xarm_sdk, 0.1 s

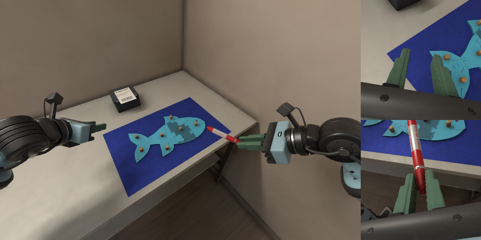R 468 -192 137, 42 64 -64, 84 -54 1, 14. L 538 282 138, 74 -19 -64, -25 -97 0, 32. Base. Head 0 46. Camera 201 -1 512, 70 0 -72, 0 -100 0
right.set_servo_cartesian([468.1, -192.2, 137.4, 179.5, -50.0, 57.3])
right.set_gripper_position(112)
left.set_servo_cartesian([538.2, 282.4, 137.9, -179.9, -50.1, -14.9])
left.set_gripper_position(244)
base.move(0.0, 0.0, 0.0)
head.move(0.0, 45.8)

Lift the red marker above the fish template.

right.set_servo_cartesian([469.2, -191.7, 137.0, 179.6, -49.9, 57.3])
right.set_gripper_position(2)
left.set_servo_cartesian([539.1, 282.9, 137.3, -180.0, -50.1, -14.8])
base.move(-22.2, -1.3, -3.4)
